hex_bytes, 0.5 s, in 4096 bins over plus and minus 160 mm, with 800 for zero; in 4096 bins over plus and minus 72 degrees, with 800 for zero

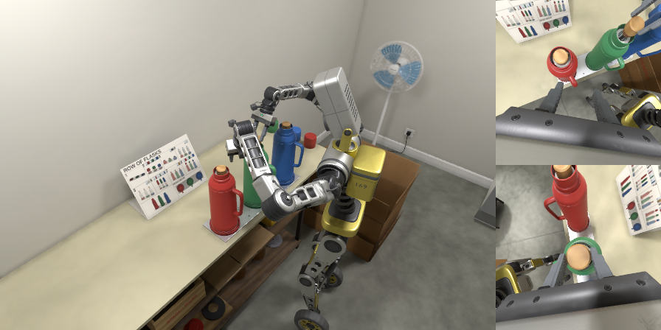R 44 900 1283, -33 87 -37, -75 0 66, 44. L -34 826 1033, -10 91 40, 97 0 25, 55. Base. Camera 2106, 0 64 77, 100 0 0

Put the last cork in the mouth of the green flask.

7857FC8FE800800800B02800800800800800800805800800800
